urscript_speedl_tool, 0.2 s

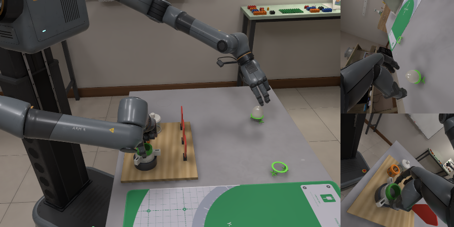R -100 597 717, 9 100 -2, 7 1 100, 29, tips 17 15 123, 26 77 125, 6 44 66, -13 42 59. L 320 573 971, 43 90 4, -15 3 99, 62, tips 17 -8 124, 27 -86 125, 6 -86 125, -13 -40 67. Camera 1426, -2 55 83, 100 4 0

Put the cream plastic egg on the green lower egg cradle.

speedl(in_tool([0.000, 0.000, 0.000, 0.00, 0.00, 0.00]), a=5) # right
rq_move(218) # right
set_thumb([0.000, 0.000, 0.000]) # right
set_index([0.000, 0.000, 0.000]) # right
set_middle([0.000, 0.000, 0.000]) # right
set_ring([0.000, 0.000, 0.000]) # right
speedl(in_tool([0.019, -0.013, 0.020, 0.03, -0.03, -0.01]), a=5) # left
rq_move(90) # left
set_thumb([0.000, 0.000, 0.000]) # left
set_index([0.000, 0.000, 0.000]) # left
set_middle([0.000, 0.000, 0.000]) # left
set_ring([0.000, 0.000, 0.000]) # left
